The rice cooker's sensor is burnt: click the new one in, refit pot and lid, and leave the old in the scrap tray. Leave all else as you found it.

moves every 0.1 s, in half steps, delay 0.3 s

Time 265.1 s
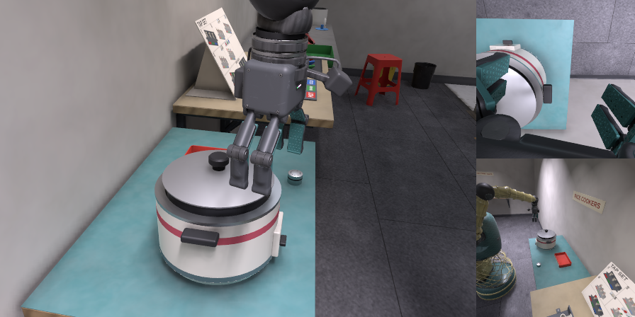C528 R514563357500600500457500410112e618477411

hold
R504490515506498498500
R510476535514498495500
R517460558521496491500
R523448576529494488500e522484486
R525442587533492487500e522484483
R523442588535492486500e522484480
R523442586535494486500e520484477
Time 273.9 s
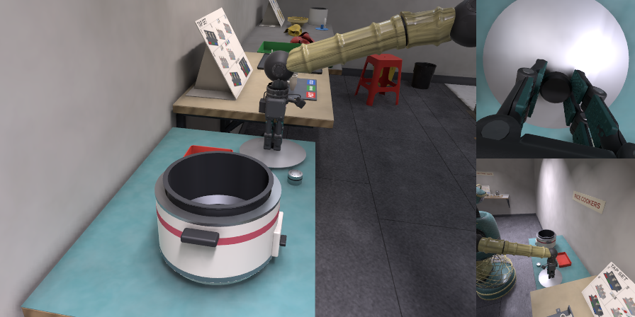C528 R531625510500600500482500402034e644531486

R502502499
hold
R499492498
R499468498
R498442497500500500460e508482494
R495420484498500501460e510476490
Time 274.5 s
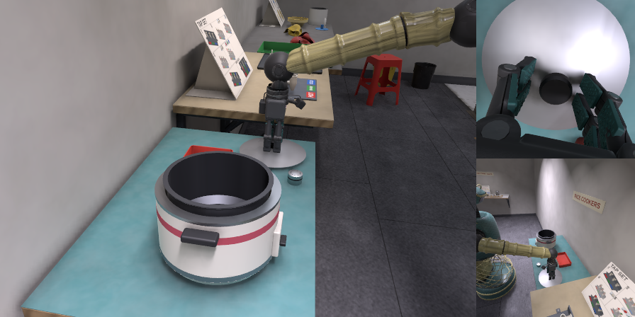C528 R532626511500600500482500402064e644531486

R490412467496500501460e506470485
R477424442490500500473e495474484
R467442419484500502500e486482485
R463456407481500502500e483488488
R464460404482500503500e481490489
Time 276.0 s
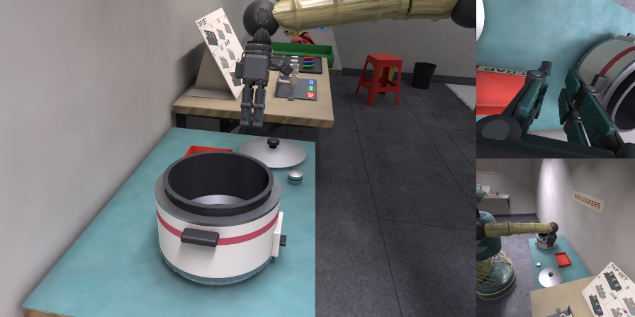C528 R511586457494594467483467407021e634519476

R472488428485500504500e475504491
R482494451488500501500e484506495
R492498476e492504499
hold
hold
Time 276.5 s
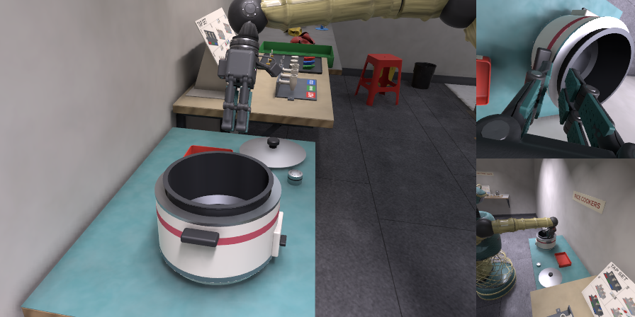C528 R502579432492588453485452413021e626519472

hold
R497518490
R497534480
R496540475
R496534478
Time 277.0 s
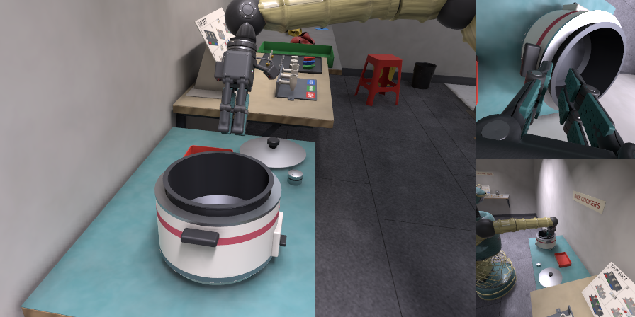C528 R501579429491587451485450415021e625519472

R499528483
R499520488
R499512493
R498508494
R498508494
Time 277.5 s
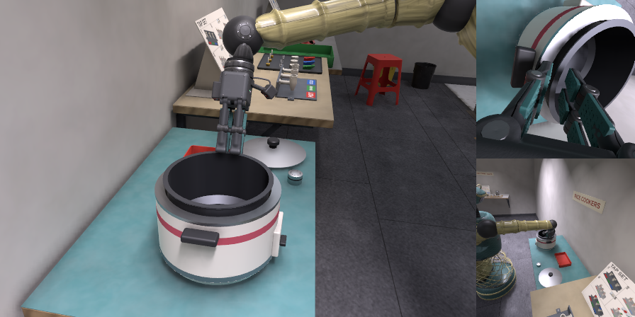C528 R500589424492587451485450415021e623521471

R499506496
R499506496500500500479
hold
hold
hold
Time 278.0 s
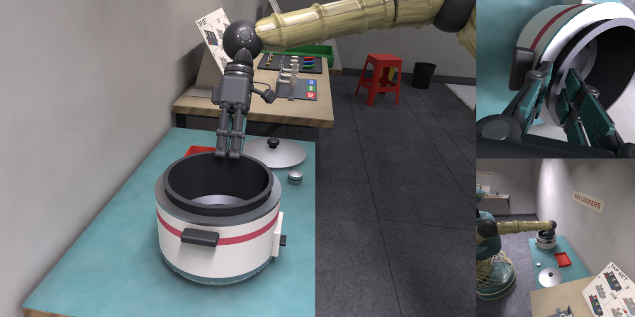C528 R500590423491587451485450415021e622521471

R502496499498500501500
R502482499496500501500
R500470500493500501500e507508509
R499468498491500502500
R499476498
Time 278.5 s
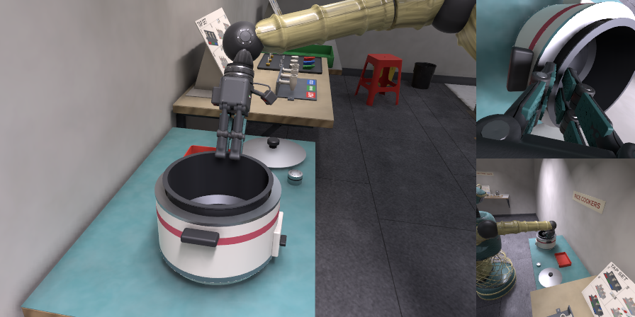C528 R500590422491586450485449415012e622521472

R500488500496500501500
hold
hold
hold
R502472499
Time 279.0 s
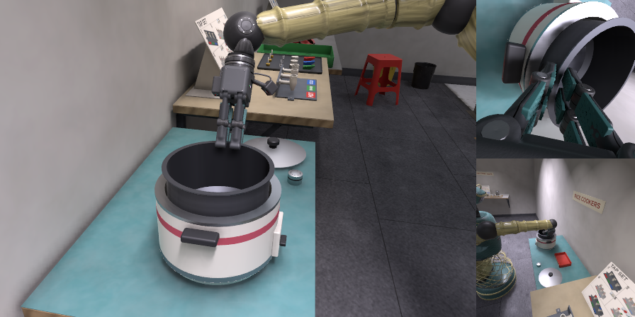C528 R500585422490584446485445418012e623522473

R502444499
R502418499
R499406498e506472482
R496402498e504474482
R494412495e497476480
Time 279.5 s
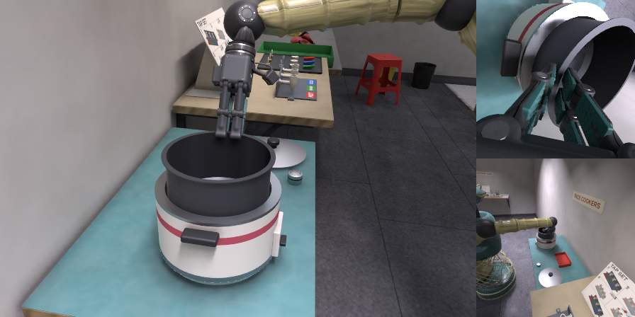C528 R500577423490584446485445418012e624520472

R476438486e478482474
R454464473e457492468
R429490461e434504460
R416500454e419512451
R411506450e414516445
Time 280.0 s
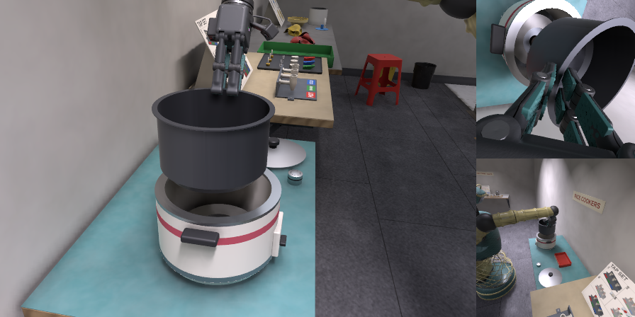C528 R496555421490584446485445418012e623513466

R408506450e412522442
R407506448e411526438
R407506448500502503500e412530432
R410508449e410534426
R414510451e414542425
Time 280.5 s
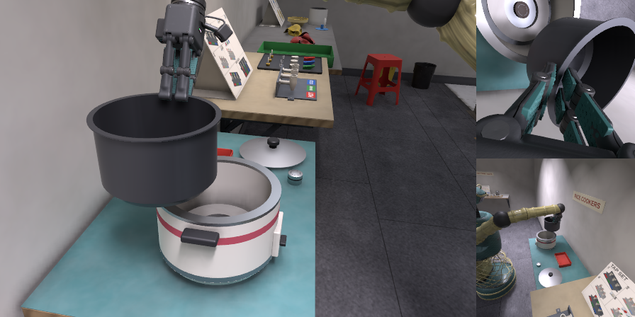C528 R473556408491584446485445418012e600516451

R425526459
R445548469
R471572485
R489592496
R498602501
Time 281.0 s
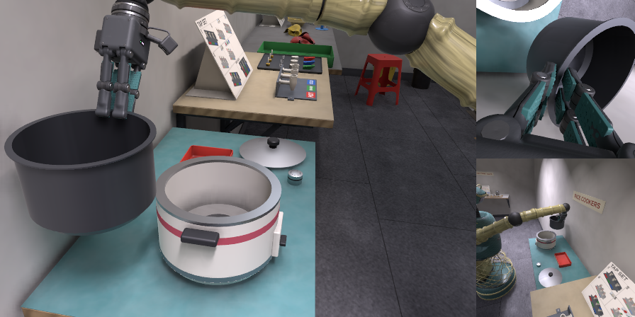C528 R450561396490584446485445418012e577526431

R501604502e497536532
R503600500e495538529
R501596502e493538523
R501578502e496530518
R502558499e494524512
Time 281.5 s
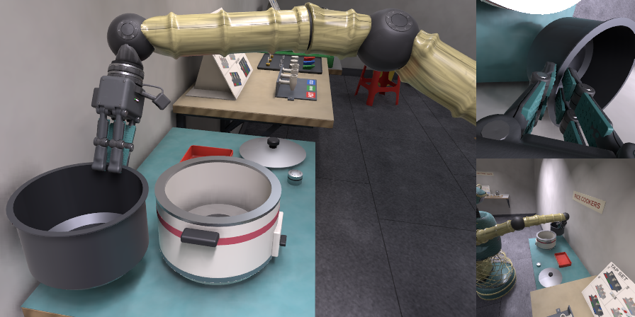C528 R448587394490584446485445418012e574535434

R502534499e498514507
R502522499e496512505
R500512500e498510504
R500508500e497506502
Re500502503
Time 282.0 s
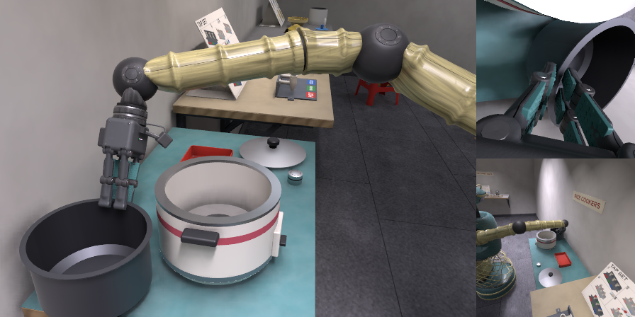C528 R448604394490584446485445418012e573542438

hold
hold
R502502499502500499511
R502500499
R500498500
R500492503
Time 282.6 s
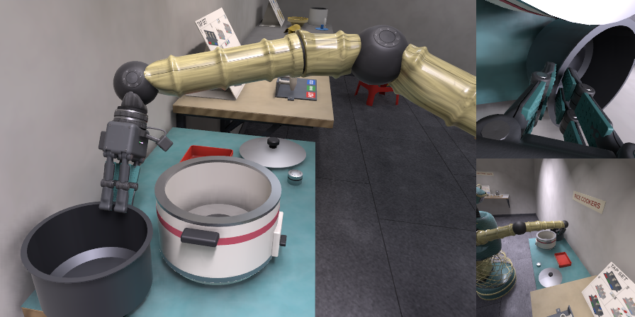C528 R448605394490583446485445418012e572543439

R503476510
R505454519
R506430521
R508418514500500500523
R523428507507500499500e522458503
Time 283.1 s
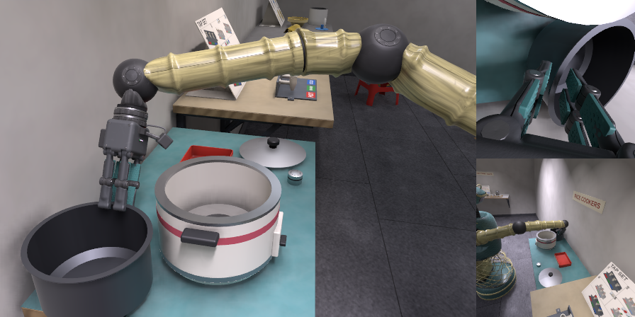C528 R448603395490584446485445418023e573542438

R542450502515498496500
R567472501524500494500
R587488498531500494500
R599492497534500494500
R598492500535500493500
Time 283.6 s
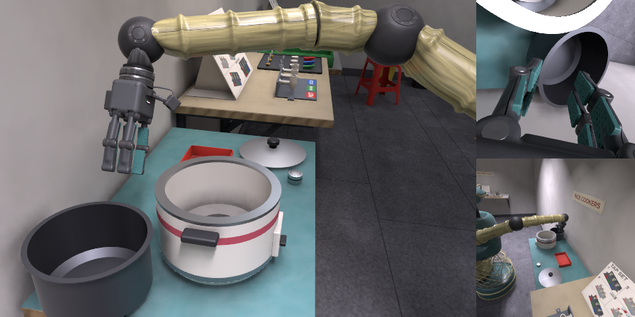C528 R453586399491587451485450415046e578531439

R596494499535500493500e562416479
R594496498534498491500
R583508499531500491500
R566524500529500492500
R543552497519500495500
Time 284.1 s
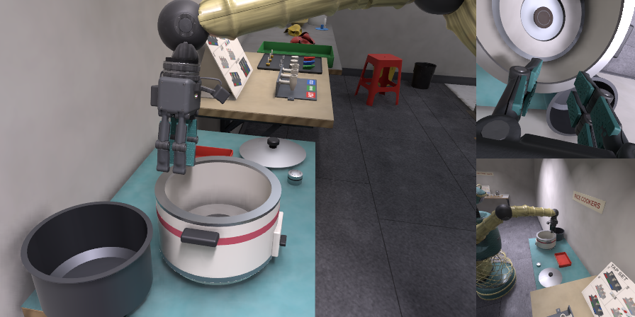C528 R479584398495598480482479404046e597506437

R526576498e493508501
R511590501e480526513
R504586502e475526510
R500566497e475520504
R500544497e483516501
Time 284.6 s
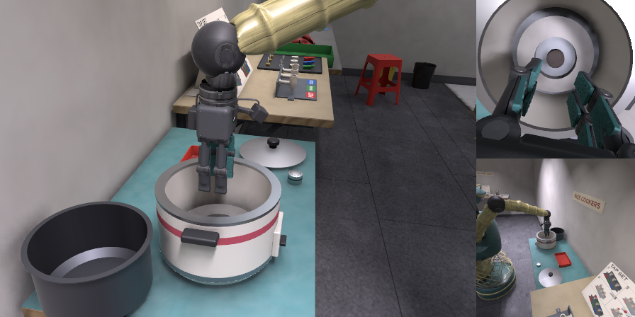C528 R495594398499600500482500402046e604496431

R500522500e491508502
hold
hold
hold
R500520500
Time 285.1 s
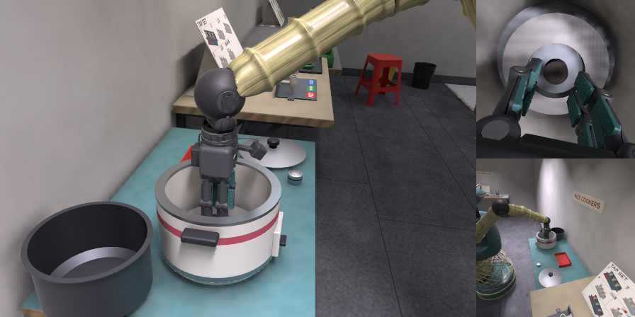C528 R495610398500600500482500402046e599501432

R500538500
R500540497
R500532497
R502524499
R500520500
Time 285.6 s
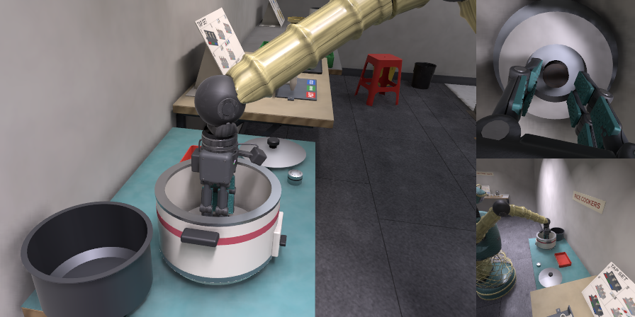C528 R495614398500600500482500402046e597502433

R500516500
R500510500
hold
hold
R502500499500498500460
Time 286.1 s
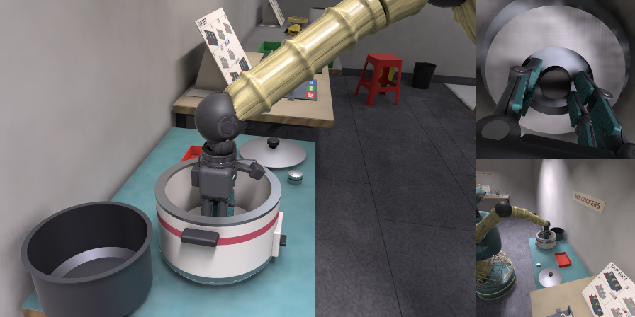C528 R495621398500600500482499402046e595504432

R502500499500498500460
R500500500500500500460
R499500498500500500463
R499498498
R499488498
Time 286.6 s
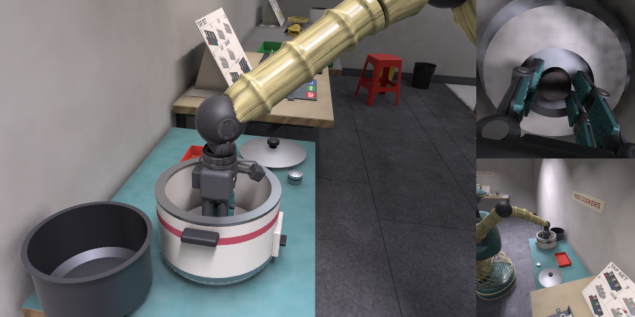C528 R496621398500600500483500402037e595504432

R499476498e508496504
R500464500e511492504
R500472500e508492501
R500486500e504496499
hold
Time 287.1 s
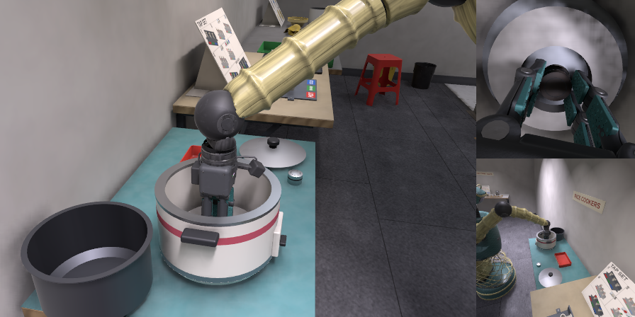C528 R495618398500600500483500402037e596504432

hold
R500498500
R500494500
R500472500
R500446500
R500418497e525476496
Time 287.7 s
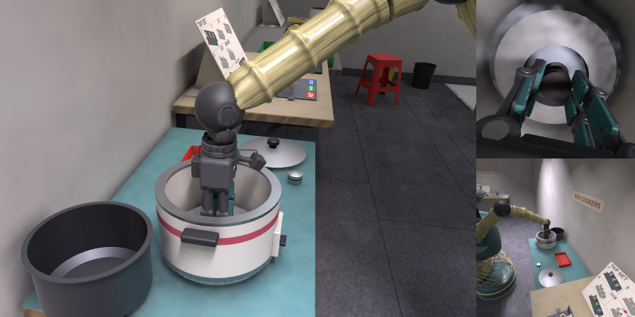C528 R495616398500600500483500402037e597503433

R499402498e529474495
R500396503e529472495
R499400508e528476496
R495418526e521486504
R492442549e514498515
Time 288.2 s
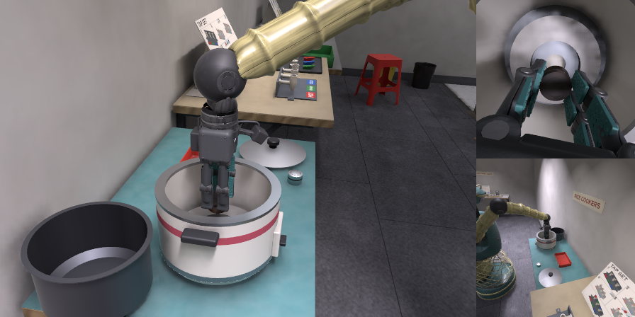C528 R495599398499600500483500401037e603497432

R486472577e508512527
R485494595e501522534
R484504603e499526538
R484504603502502499500e495528536
R484506603e494530535
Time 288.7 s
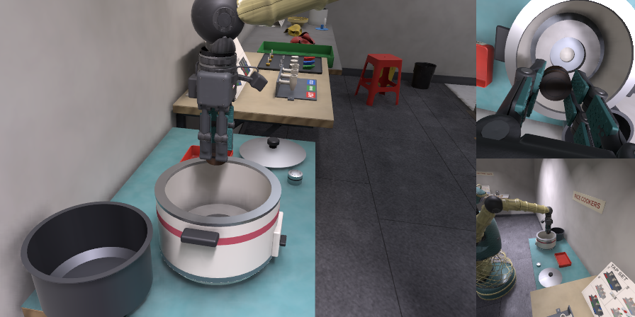C528 R494580409500600500483499402037e608495435

R483508602e493532531
R482516600e492536532
R484528596
R486544589
R487558584
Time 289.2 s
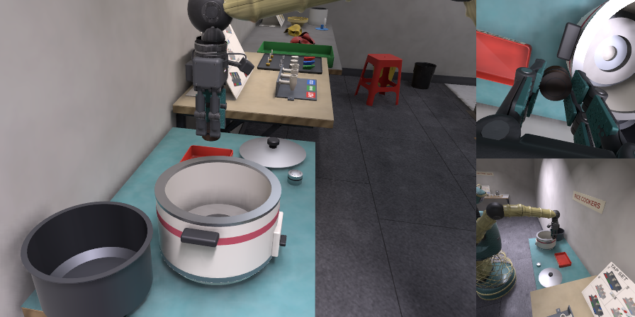C528 R489581437500600499482499402037e607503445

R487566578
R488572575e483552531
R490576569e482554529
R491580560e481552525
R492586542e483548521
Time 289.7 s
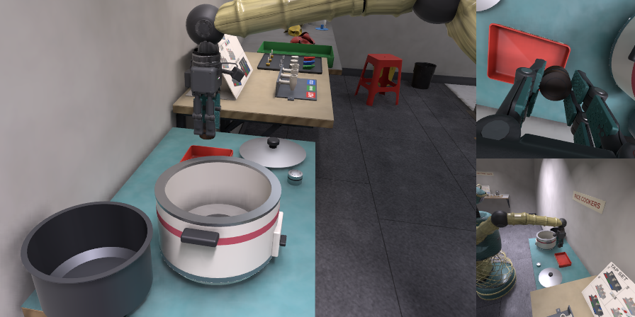C528 R485594462501600499482499402037e603515453

R496590524e485542517
R497578510e489532511
R501558502e492522506
R502538499e495514504
R500524497e497510502
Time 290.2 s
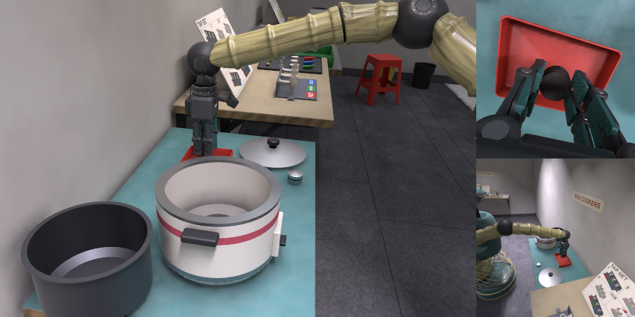C528 R482617476500600499482499402037e597529459

R500512497e498504501
R500508497e498504501
hold
hold
R500504497500500500521
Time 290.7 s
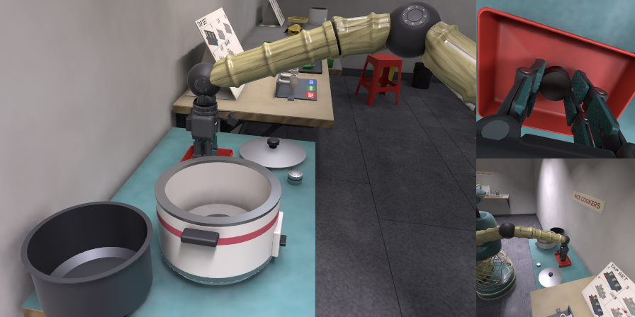C528 R482627477500600500482500402037e596533461

R500500497
hold
R500492500
R500470500
R502446499500500500508
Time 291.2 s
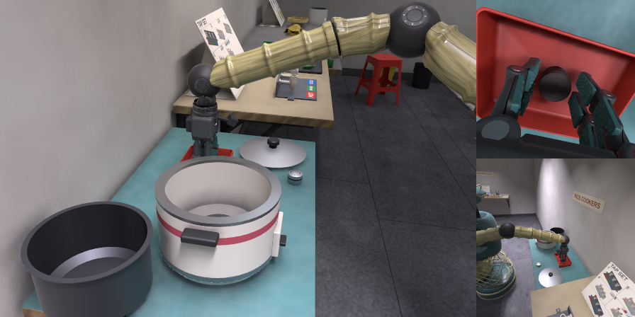C528 R482628477500600500482500402058e596533461

R512430496
R526428495e535460503
R554448494e558454516
R579474491e576452527
R594492488e586454529
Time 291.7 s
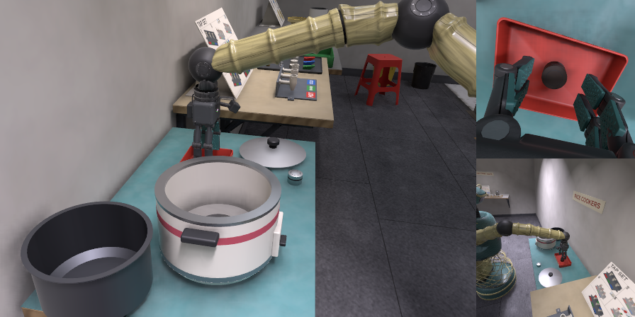C528 R484616476500600500482500402066e598528460

R601500487e590460528
R605504485e592466527
R606506486e591470526
R606504486e590472524
R603504486e590478521
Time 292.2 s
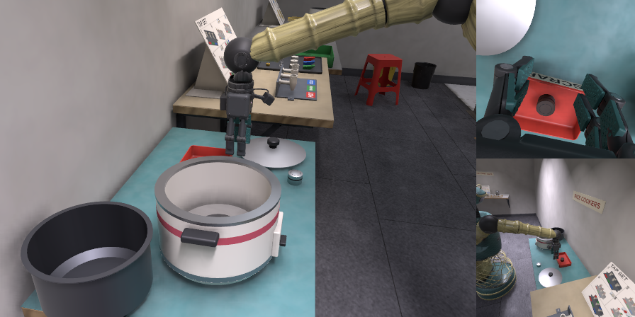C528 R507611473499600500482500402066e619516466

R599504487e588484518
R591506487e581488516
R571504490
R548502493
R523502497
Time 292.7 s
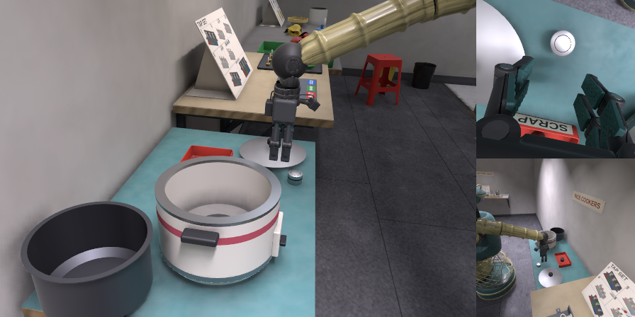C528 R535612470499600500482500402066e644509472

hold
hold
hold
R500524497
R499548498
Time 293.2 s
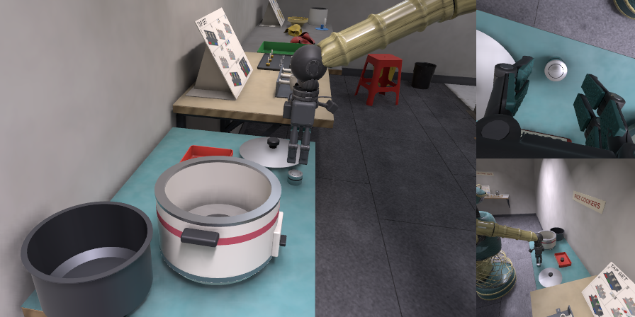C528 R544613469500600500482500402066e655507473

R497558500e481522512
R500552500
R502538499
R500524497
R499514498
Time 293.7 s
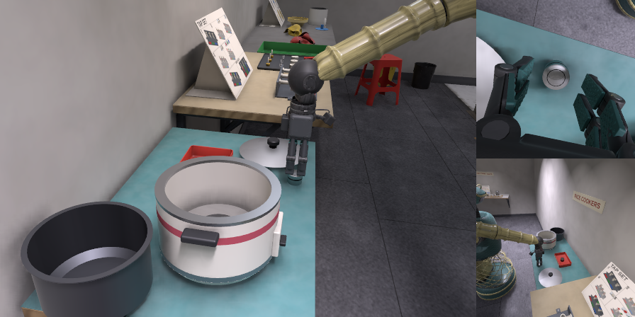C528 R544623469500600500482500402066e651510475

hold
R500502500
R500500497500498500460
R500500497500498500460
R500498500500500500460
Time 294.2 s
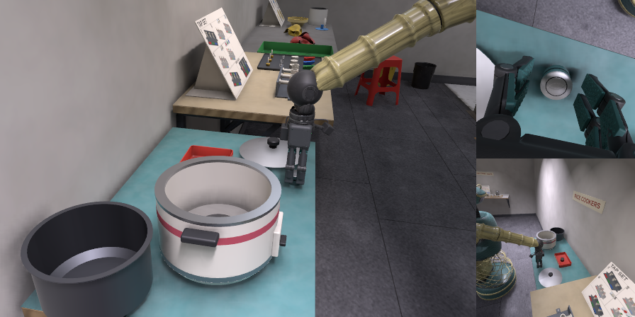C528 R544628469500600500482500402066e649512476

R500498500500500500460
R500500500500500500490
R500500497500500500490
R500500497500500500490
hold
R500498500
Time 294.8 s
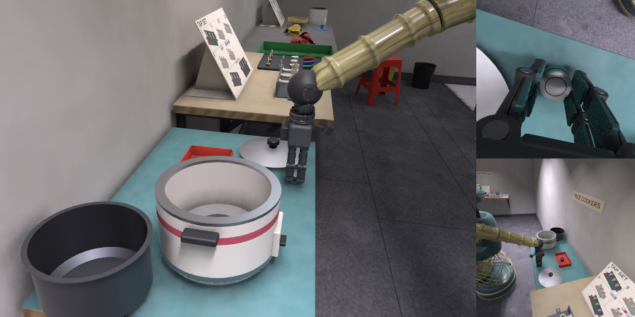C528 R544628469500600500483500402037e649512476

hold
hold
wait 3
R499472498
R496442495e518482491
R489418483e516474485
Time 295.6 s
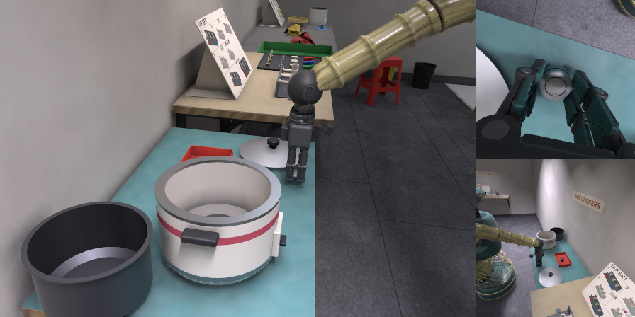C528 R544628469500600500483500402037e649512476

R481408472e507468477
R468410456e491464469
R461418444e479464463
R455424436e471466459
R454426434e468468459
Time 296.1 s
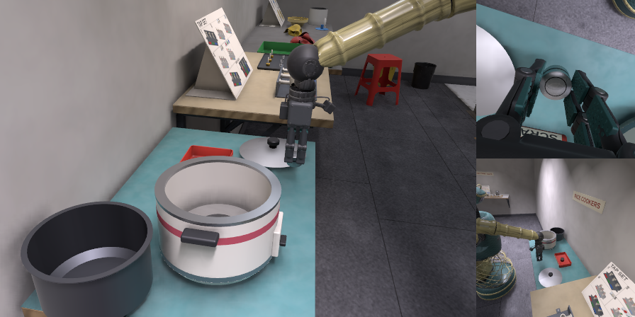C528 R541609464500600500483500402037e652506472

R454430434e465470459
R452434431e462472458
R448444424e456476456
R444456422e449480454
R443474417e442484451
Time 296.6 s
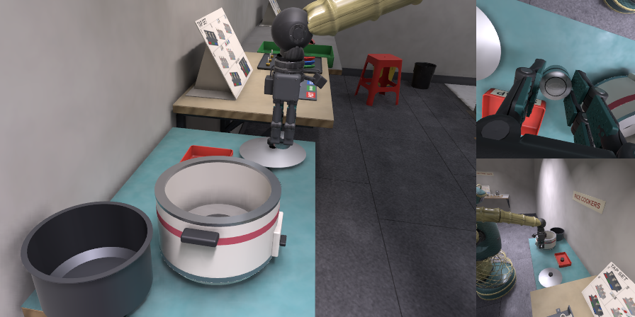C528 R529589447500600500483500402037e644497461

R440486413e436488451
R440492413e435494449
R438494411e435496449
R440494413e437498448
R441500414501502502500e438502447
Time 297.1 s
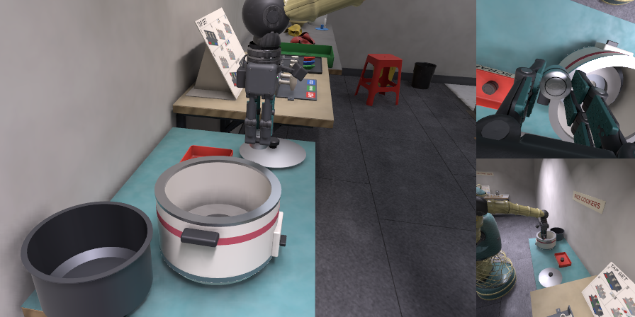C528 R513581424501600500483500402037e629492448

R448516424
R458536439
R473566462
R488590484e464528503
R498600497
